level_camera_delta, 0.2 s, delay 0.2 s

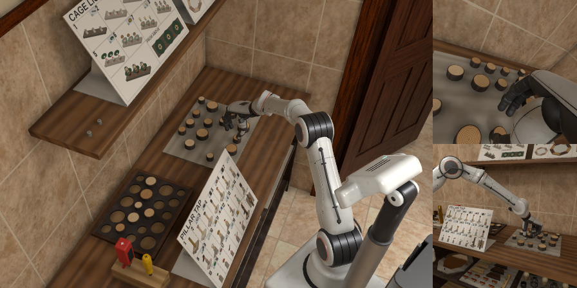R 90 1438 1387, -10 99 -3, -59 -3 81, 46, tips 21 33 177, 34 100 178, 9 100 178, -14 57 94, -30 55 85. Base. Camera 1523, 1 74 67, 100 -1 0

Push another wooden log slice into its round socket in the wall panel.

R516518508500499500501t500499500i500500500m500500500r500500500l500500500 B500500500
